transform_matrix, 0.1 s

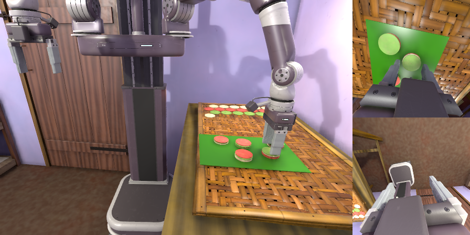R 347 -223 302, 0 0 -100, 0 -100 0, 94. L 390 495 78, 0 0 -100, 100 -7 0, 59. Base. Camera 924 198 377, -93 -1 -37, -2 100 1
right matrix: 1.000 0.000 -0.002 0.347 0.000 -1.000 -0.001 -0.223 -0.002 0.001 -1.000 0.302; gripper: 0.094
left matrix: 0.074 0.997 -0.001 0.390 0.997 -0.074 0.000 0.495 0.000 -0.001 -1.000 0.078; gripper: 0.059
base: 0.000 0.000 0.000

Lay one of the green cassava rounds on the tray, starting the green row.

right matrix: 1.000 0.000 -0.001 0.347 0.000 -1.000 0.000 -0.224 -0.001 0.000 -1.000 0.302
left matrix: 0.073 0.997 -0.001 0.391 0.997 -0.073 0.000 0.495 0.000 -0.001 -1.000 0.072
